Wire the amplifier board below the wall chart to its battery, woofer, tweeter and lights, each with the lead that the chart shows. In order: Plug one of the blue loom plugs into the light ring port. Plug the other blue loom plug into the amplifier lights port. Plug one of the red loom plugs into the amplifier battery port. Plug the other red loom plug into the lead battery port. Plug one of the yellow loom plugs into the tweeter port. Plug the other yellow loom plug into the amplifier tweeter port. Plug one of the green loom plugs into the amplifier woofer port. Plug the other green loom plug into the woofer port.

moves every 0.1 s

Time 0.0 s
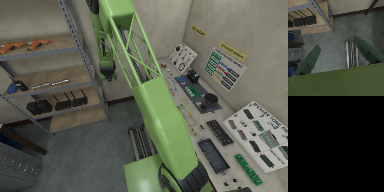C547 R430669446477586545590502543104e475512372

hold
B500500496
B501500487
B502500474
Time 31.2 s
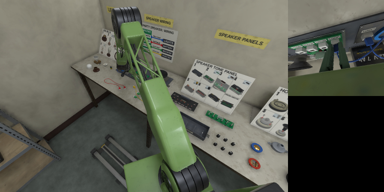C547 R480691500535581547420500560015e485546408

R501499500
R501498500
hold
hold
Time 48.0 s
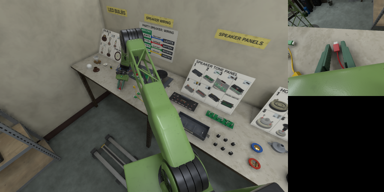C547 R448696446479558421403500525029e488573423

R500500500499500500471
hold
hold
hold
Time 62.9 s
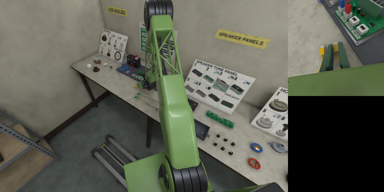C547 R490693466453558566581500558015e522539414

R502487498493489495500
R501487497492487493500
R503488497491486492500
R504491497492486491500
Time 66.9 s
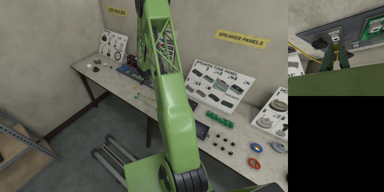C547 R526685462535583544422500562015e513523400

R506506508
R504502504
hold
R500500500
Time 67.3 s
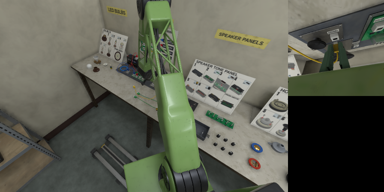C547 R529687464534582546420499561015e514525401

hold
hold
hold
R500503500500500499500
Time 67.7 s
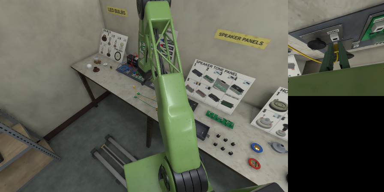C547 R529687465535582546421499561015e514525402

R501506501
R500507501
R500506500
R500506500
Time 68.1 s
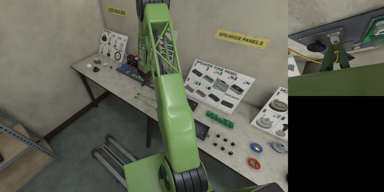C547 R529690465535581546421500561015e514527403

R500507500499500500500
R500508500
R500510500
R500511500
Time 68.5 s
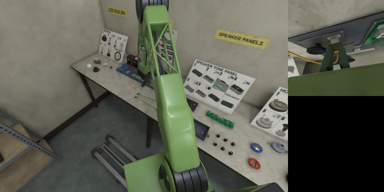C547 R529692465536581546421500561015e513529405

R500509500
hold
hold
R500503500
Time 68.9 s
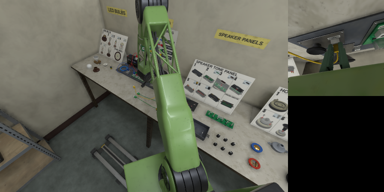C547 R529692465536581546421500561015e513530405

R500499500
R500498500
hold
hold
R500498500501500500514
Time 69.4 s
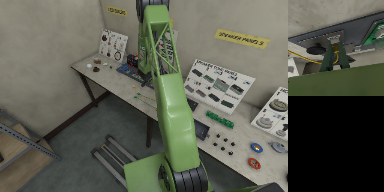C547 R529692465535582545421501561015e514529405

hold
hold
hold
R498496498
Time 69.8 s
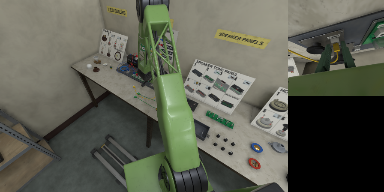C547 R529691465535582546421500561029e514529404

R495487494
R492481492498502501500
R491481491496507503500
R491483492494510504500
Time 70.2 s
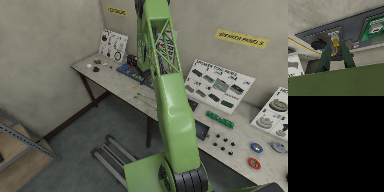C547 R526684462535584542424500564029e512522399

R492488494494510505500
R493492496494510506500
R494493497494511506500
R494493496494511507500
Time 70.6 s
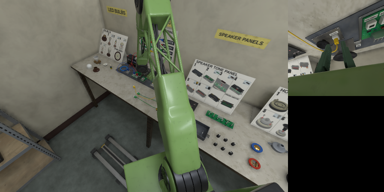C547 R523680459534590528435501576029e513518395

R493493496495511507500
R492493496495512507500
R490493497495512508500
R490493496495513509500
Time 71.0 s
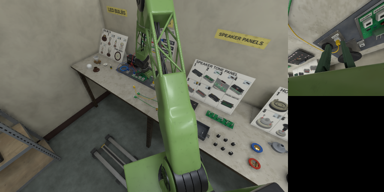C547 R519677458528594517447500585029e515515393

R490492496495514510500
R489493496495514511500
R488493496496514511500
R488494496496514511500
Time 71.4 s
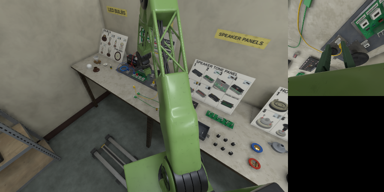C547 R515674456516599506466500594029e518513392

R488494497497514511500
R487495498498515511500
R486496497498515511500
R487497497499514512500
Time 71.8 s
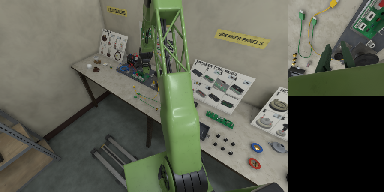C547 R508671455498600500491500600029e521512391

R487498498500514512500
R487499498500514511500
R486501498500514511500
R487502498501514511500
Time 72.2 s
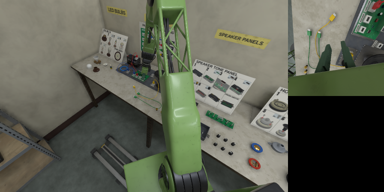C547 R502670454481598502513500599029e524511390

R488502499503514511500
R488503499503513510500
R489503499503512509500
R490504499503511509500
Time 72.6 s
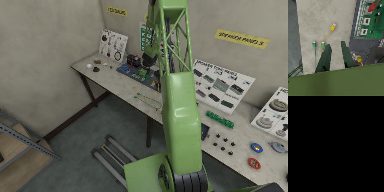C547 R496672453468594511533500594029e525511391

R492504500503510508500
R493504500503509507500
R493504500503509507500
R494505499503510507500
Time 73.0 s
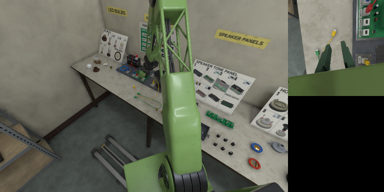C547 R493674453460589521546500589029e526512392

R494505500504510507500
R494505500504509506500
R494506500504509506500
R494507500505510507500
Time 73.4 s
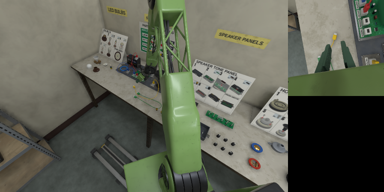C547 R490676453456584532559500581029e525514394

R494508500506511507500
R494510500506512507500
R494512500506511506500
R494514500505508504500
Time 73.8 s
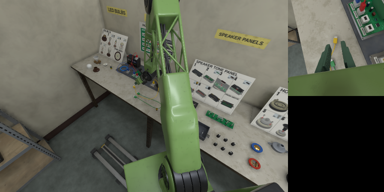C547 R488680453454576545570500571029e521520398

R494514499503505502500
R496510499501502501500
hold
hold
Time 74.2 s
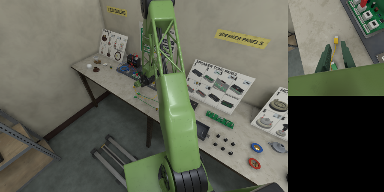C547 R486685453455573551575500567029e518524402

R500500499
hold
hold
R495505505503501502500
R491510509506503505500
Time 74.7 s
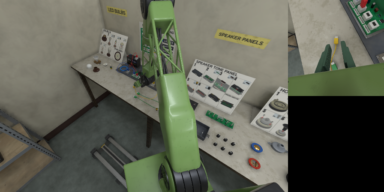C547 R485686453454572552575499566029e517526403

R489514512508504507500
R489514511509505508500
R491515510508504507500
R494514508506503504500
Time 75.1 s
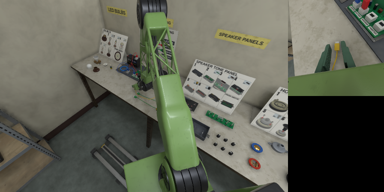C547 R481692458451560563579500561029e513538412

R497511505503501502500
R497508502501500501500
hold
R500501500
